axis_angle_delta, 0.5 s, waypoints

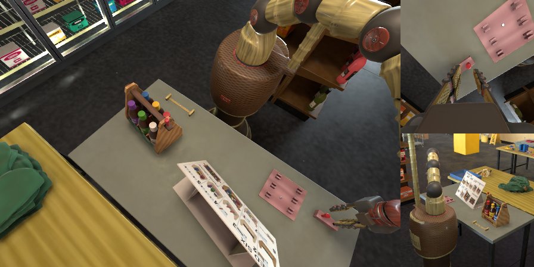R 434 657 107, -1 1 -100, -55 -84 0, 34. Base. Camera 795 222 812, -39 -22 -89, -60 79 6

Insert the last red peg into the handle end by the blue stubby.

position: 0.3 -0.7 -3.4; rotation: 0.27 -0.96 -0.01 0.7
base: 0.0 0.0 0.0
